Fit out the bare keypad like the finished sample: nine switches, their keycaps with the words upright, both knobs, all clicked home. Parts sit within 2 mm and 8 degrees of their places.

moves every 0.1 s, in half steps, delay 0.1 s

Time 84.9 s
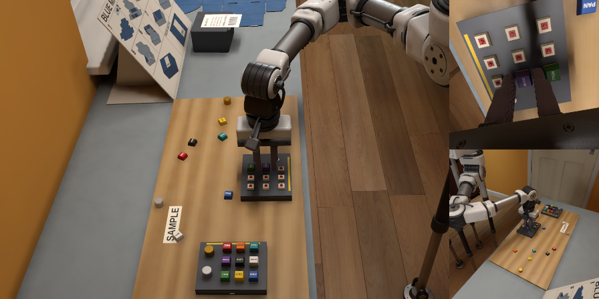C542 R504710464500600500400500507023e554652539

R433478528500520500500
R403490540500528500500
R386498548500534500500
R381504550500536500500
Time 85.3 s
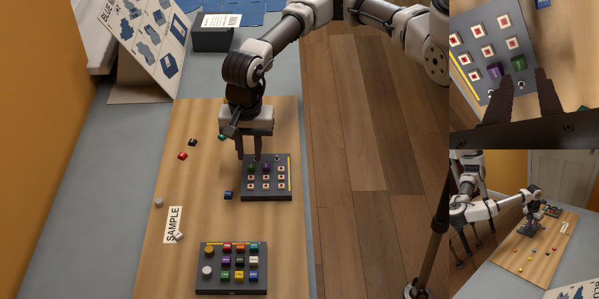C542 R493706468500600500402500518027e551650538

R378510551500536500500
R381516550502536501500
R386524548501534503500
R411532537501528503500
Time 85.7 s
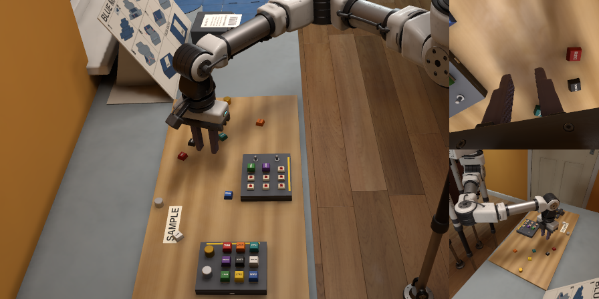C542 R472707477501600499408501539027e542650532

R441538527501522503500e474520476
R472528513e486516487
Re497508496
hold
